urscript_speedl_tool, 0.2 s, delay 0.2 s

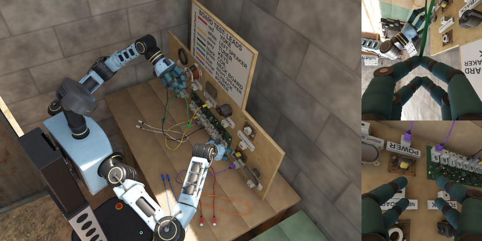R 178 1060 770, 43 69 58, -80 0 60, 39, tips 19 -28 131, 19 28 131, -19 28 131, -19 -28 131. L -2 808 900, 64 54 -55, 65 0 76, 0, tips 18 4 132, 19 -8 132, -19 -5 133, -19 5 133. Base. Camera 1318, 0 75 66, 100 0 0

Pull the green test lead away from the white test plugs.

speedl(in_tool([0.000, 0.000, 0.000, 0.00, 0.00, 0.00]), a=5) # right
rq_move(165) # right
set_thumb([0.000, 0.000, 0.000]) # right
set_index([0.000, 0.000, 0.000]) # right
set_middle([0.000, 0.000, 0.000]) # right
set_ring([0.000, 0.000, 0.000]) # right
speedl(in_tool([-0.012, 0.062, 0.034, 0.01, 0.05, -0.01]), a=5) # left
rq_move(255) # left
set_thumb([0.000, 0.000, 0.000]) # left
set_index([0.000, 0.000, 0.000]) # left
set_middle([0.000, 0.000, 0.000]) # left
set_ring([0.000, 0.000, 0.000]) # left
set_base([0.000, 0.000, 0.00])
